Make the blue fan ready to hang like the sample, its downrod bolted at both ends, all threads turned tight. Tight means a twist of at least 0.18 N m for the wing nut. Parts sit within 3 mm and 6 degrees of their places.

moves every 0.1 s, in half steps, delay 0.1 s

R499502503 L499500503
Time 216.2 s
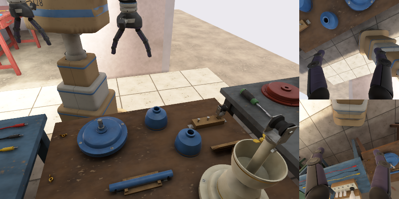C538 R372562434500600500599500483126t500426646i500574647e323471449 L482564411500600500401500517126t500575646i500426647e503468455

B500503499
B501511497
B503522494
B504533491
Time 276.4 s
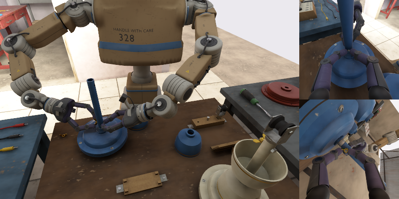C538 R449609361596521479529421554013t500475646i500504644e362567425 L461610358412545515516500599005t500509646i500488646e552558395

R499498491613526473500i500500499
R499500491613524476500t500503500e506508498
R499502491613524476500e507508496
R499504491614526475500e508512497
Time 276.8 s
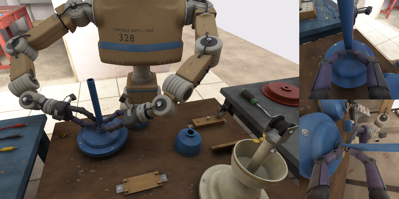C538 R449609359596521479514405472012t500477647i500505644e363570425 L461610358412545515516500599005t500509646i500488646e552558395

R497506492614526475500
R497508495614526475500
R498510497613524473500
R499512498614524475500
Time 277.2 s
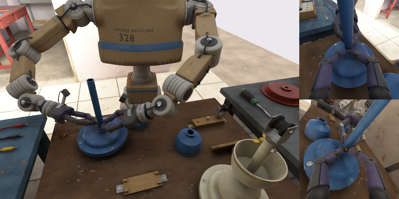C538 R448610357595521478489459410012t500477647i500505644e365573425 L461610357412545515516500599005t500509646i500488646e552558395

R498512501607522478500
R497506502565516487500
R493502504517504497500
R489496505456490509500
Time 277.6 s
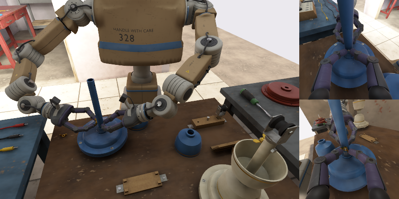C538 R448611357595521479474519405013t500477647i500506644e367577425 L461610357412545515516500599005t500509646i500488646e552558395

R488494503410482519500t500497499i500498501
R490492506390476524500e481470500
R489492509386474525500t500497500e481468500
R495492510384474526500
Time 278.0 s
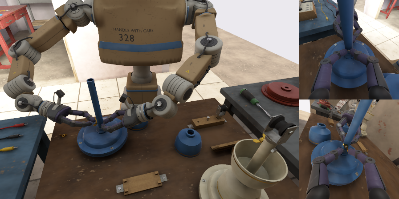C538 R445610358595521479490455411013t500474646i500504645e364573426 L461610358412545515516500599005t500509646i500488646e552558395

R501494509386476525500t500501500i500500499
R504496510386476525500
R505498511386474525500
R503500512387474524500
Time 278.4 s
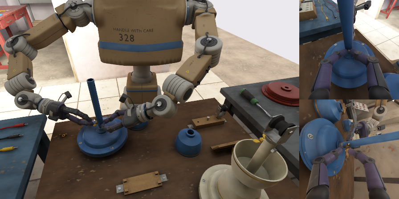C538 R445609360596521479515404476012t500475646i500504644e362569426 L461610358412545515516500599005t500509646i500488646e552558395

R503502512386476525500
R502506511388476525500
R502506511386474525500
R501508509387476524500
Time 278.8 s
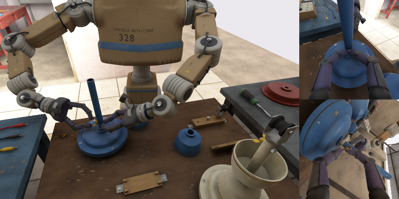C538 R445609362596521479529418549012t500475646i500504644e360566426 L461610358412545515516500599005t500509646i500488646e552558395

R502510506386476525500e497484492
R505512504384476526500
R510510501396478523500
R518506498431484515500
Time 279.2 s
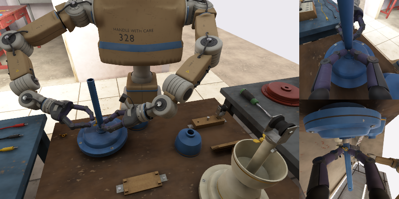C538 R446611363596521479524488596012t500475646i500504644e360564425 L461610358412545515516500599005t500509646i500488646e552558395

R519502497483496503500
R515498498542510492500
R509494499590520481500
R504492500610524476500
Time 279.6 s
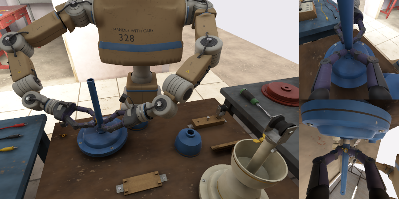C538 R449611362596521479522495597013t500475646i500504644e361565423 L461610358412545515516500599005t500509646i500488646e552558395

R503492498613524476500
R502492496614524475500
R501494494614524475500t500501500i500500501
R500496493613524476500e504506500
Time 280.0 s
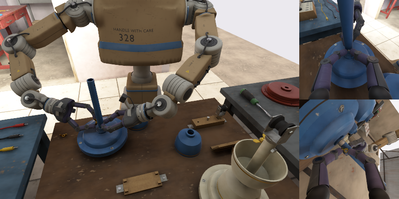C538 R449609361596521479529421554013t500475646i500504644e362567425 L461610358412545515516500599005t500509646i500488646e552558395

R499498491613526476500t500502500
R499500491614526475500t500503500
R499502491612524475500
R499506491614524475500
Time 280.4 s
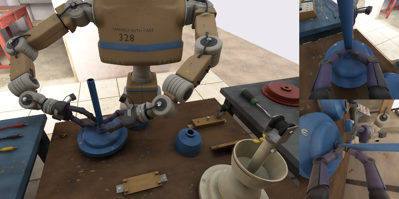C538 R449609359596521479514405472013t500475646i500505645e363569425 L461610357412545515516500599005t500509646i500488646e552558395

R498506494614526475500
R500508496613526476500e507512500
R498510497613524476500e510512496
R499510498614524475500e510516501
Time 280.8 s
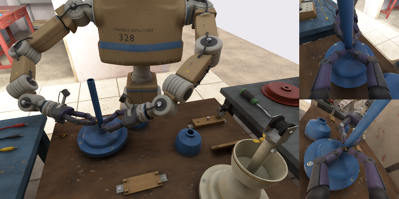C538 R448610357595521479489458410012t500476646i500505645e365573425 L461610357412545515516500599005t500509646i500488646e552558395

R498510501605524476500e509516504
R498506501569516485500t500499500i500499499
Rt500498499i500498497
Rt500497499
